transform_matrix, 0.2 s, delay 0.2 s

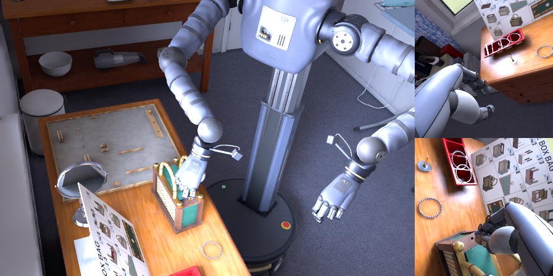R 578 50 171, -9 -14 -99, 97 21 -12, 0, tips 18 45 124, 24 53 126, 6 51 125, -10 42 58, -21 41 53. L 461 420 272, 0 0 -100, -98 17 0, 21, tips 15 -29 125, 24 -65 125, 6 -65 125, -10 -40 66, -21 -39 59. Base. Camera 1312 550 1202, -63 -40 -67, -60 79 9
right matrix: -0.227 0.969 -0.093 0.578 0.967 0.213 -0.136 0.050 -0.112 -0.121 -0.986 0.171; gripper: 0.000; thumb: 0.018 0.045 0.124; index: 0.024 0.053 0.126; middle: 0.006 0.051 0.125; ring: -0.010 0.042 0.058; little: -0.021 0.041 0.053
left matrix: -0.175 -0.985 0.005 0.461 -0.985 0.175 -0.002 0.420 0.001 -0.005 -1.000 0.272; gripper: 0.021; thumb: 0.015 -0.029 0.125; index: 0.024 -0.065 0.125; middle: 0.006 -0.065 0.125; ring: -0.010 -0.040 0.066; little: -0.021 -0.039 0.059
base: 0.000 0.000 0.000

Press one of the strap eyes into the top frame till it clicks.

right matrix: -0.449 0.891 -0.066 0.578 0.862 0.413 -0.293 0.053 -0.234 -0.189 -0.954 0.164; thumb: 0.015 0.048 0.123; index: 0.024 0.050 0.125; middle: 0.006 0.049 0.124; ring: -0.010 0.042 0.059; little: -0.022 0.041 0.054
left ring: -0.010 -0.040 0.065
